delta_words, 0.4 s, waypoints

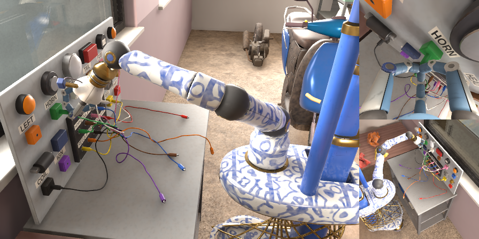R -325 470 821, -64 76 9, -5 -16 99, 0, tips 0 -6 133, 8 4 130, -5 8 134. Base. Camera 742, 0 51 86, 100 -1 0

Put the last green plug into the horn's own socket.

R right 2 up 1t500504494i495497496m507492491 B500500500
